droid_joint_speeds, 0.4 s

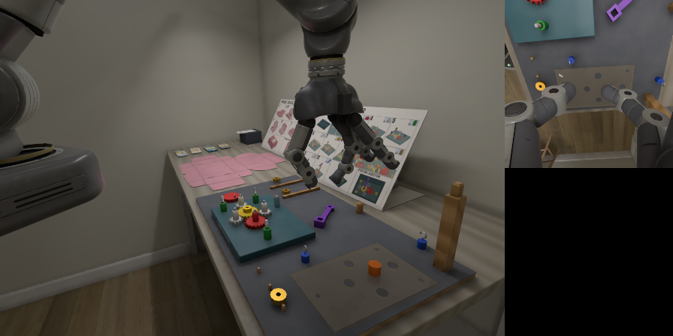R joints 29 30 -27 106 4 56 -38, 394 -409 196, 1 0 -100, 73 -69 0, 32, tips 0 -29 176, 30 122 159, 0 26 178, -30 125 157. Torso joints 804. Base. Camera -63 -547 374, 79 52 -32, 53 -85 -8

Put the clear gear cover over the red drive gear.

[0.29, 0.35, -0.06, -0.51, 0.08, 0.26, 0.08, 0.79, 0.000, 0.000, 0.000, 0.000, 0.000, 0.000, 0.000, 0.000, 0.000, 0.000, 0.000, 0.000, 0.000, 0.000, 0.000, 0.000]
